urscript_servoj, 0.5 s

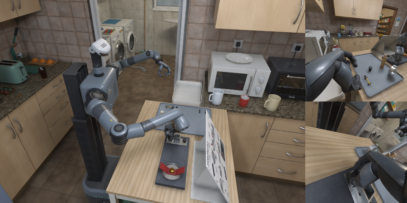R joints 60 62 -53 90 119 -88 -83, 540 -197 56, 0 0 -100, -51 86 0, 23, tips 17 27 124, 25 67 125, 6 66 125, -13 41 66. L joints -17 69 37 124 111 -65 20, 464 324 222, -1 -66 -75, -98 17 -13, 12, tips 17 -26 108, 26 -66 109, 6 -44 74, -13 -40 66. Torso joints 659. Base. Camera 551 -1178 1005, -10 82 -56, 99 12 0
servoj([1.0399, 1.0798, -0.9323, 1.5708, 2.0753, -1.5317, -1.4405]) # right
rq_move(194) # right
set_thumb([0.017, 0.027, 0.124]) # right
set_index([0.025, 0.067, 0.125]) # right
set_middle([0.006, 0.066, 0.125]) # right
set_ring([-0.013, 0.041, 0.066]) # right
servoj([-0.3011, 1.2108, 0.6538, 2.1642, 1.9460, -1.1261, 0.3539]) # left
rq_move(222) # left
set_thumb([0.017, -0.026, 0.108]) # left
set_index([0.026, -0.066, 0.109]) # left
set_middle([0.006, -0.044, 0.074]) # left
set_ring([-0.013, -0.040, 0.066]) # left
set_torso([0.659])
set_base([0.000, 0.000, 0.0000])

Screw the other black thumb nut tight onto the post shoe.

servoj([0.9048, 1.3587, -0.9459, 1.9536, 1.8634, -0.9451, -0.6176]) # right
rq_move(245) # right
set_thumb([0.018, 0.037, 0.122]) # right
set_index([0.025, 0.061, 0.123]) # right
set_middle([0.006, 0.060, 0.123]) # right
set_ring([-0.013, 0.041, 0.065]) # right
servoj([-0.3017, 1.2078, 0.6496, 2.1613, 1.9462, -1.1252, 0.3474]) # left
set_index([0.025, -0.066, 0.109]) # left
set_middle([0.006, -0.044, 0.075]) # left
set_torso([0.661])
set_base([0.000, 0.000, -0.0001])
